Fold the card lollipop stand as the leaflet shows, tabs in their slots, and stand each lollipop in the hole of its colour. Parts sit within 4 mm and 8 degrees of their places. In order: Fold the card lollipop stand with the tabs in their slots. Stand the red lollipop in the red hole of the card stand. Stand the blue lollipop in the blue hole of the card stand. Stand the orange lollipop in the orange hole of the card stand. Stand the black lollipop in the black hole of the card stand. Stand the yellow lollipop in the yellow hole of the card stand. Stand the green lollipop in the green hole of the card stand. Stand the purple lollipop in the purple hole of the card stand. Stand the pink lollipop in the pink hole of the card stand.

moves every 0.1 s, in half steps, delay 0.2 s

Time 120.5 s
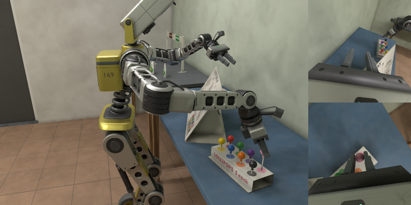C522 R593623439542590495487500401025e500564423 L593572559549545426415507448034e528581652

R499542502
R500538500
R500528500
R500516500500500500511
R500508500
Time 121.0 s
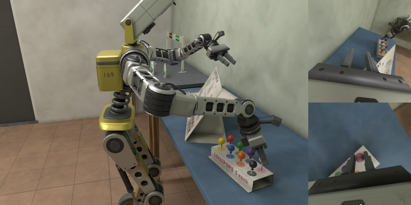C522 R593632439543590494487500401025e502566424 L593572559549545426415507448034e528581652

hold
hold
R498496499
R496480500
R488460502500500500503
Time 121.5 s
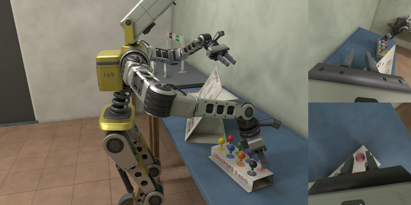C522 R593633439543590494487500401036e502566424 L593572559549545426415507448034e528581652

R472438506
R453424511500500500505
R433428517
R424442518
R434460515
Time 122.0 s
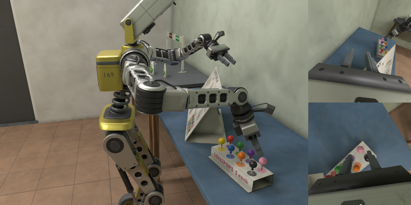C522 R585619441543590494487499401044e495563422 L593572559549545426415507448034e528581652

R450474513
R471488508
R490496503
hold
hold
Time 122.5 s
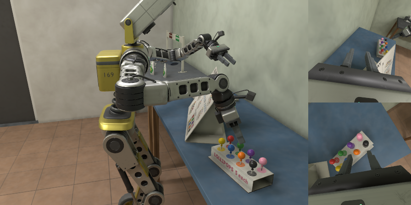C522 R571610444543590494487499401044e481559420 L593572559549545426415507448034e528581652

hold
hold
hold
hold
hold
